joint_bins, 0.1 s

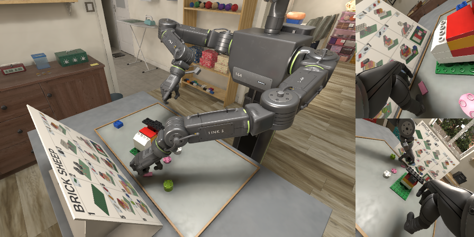R joints 108 57 -110 133 57 -65 73, 460 -157 139, 1 0 -100, 98 21 0, 27, tips 13 12 90, 13 67 92, 5 37 62, -9 34 56, -18 33 50. L joints 81 9 -94 45 84 -43 5, 697 14 35, 0 0 -100, -84 55 0, 29, tips 13 -11 91, 13 -68 91, 6 -36 62, -9 -34 55, -18 -32 50. Torso joints 718. Base. Camera 864 376 535, -52 -62 -59, -77 63 1

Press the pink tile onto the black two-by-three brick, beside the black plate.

128 128 128 128 128 128 128 88 128 128 128 128 128 128 128 128 128 128 128 128 128 128 128 126 127 128 125 128 129 126 90 128 128 128 128 128 128 128 128 128 128 128 128 128 128 128 128 128 128 128
